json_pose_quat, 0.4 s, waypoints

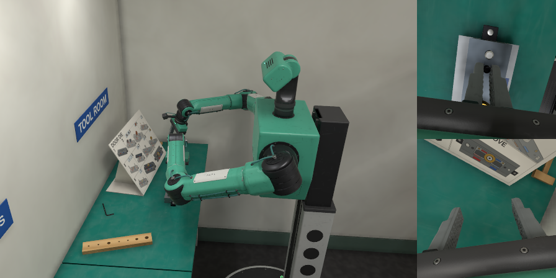R 550 -484 153, 33 -16 -93, 50 -80 32, 65. L 493 -283 71, 0 -25 -97, -100 -1 0, 9. Base. Camera 247 1253 1071, 6 -88 -46, -100 -8 3
{"right": {"position": [0.550, -0.484, 0.153], "rotation": [0.129, 0.939, 0.287, 0.138], "gripper": 0.065}, "left": {"position": [0.493, -0.283, 0.071], "rotation": [0.091, 0.706, -0.696, 0.090], "gripper": 0.009}, "base": [0.000, 0.000, 0.000]}

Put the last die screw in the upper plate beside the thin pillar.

{"right": {"position": [0.549, -0.484, 0.153]}, "left": {"position": [0.493, -0.283, 0.069], "gripper": 0.024}}
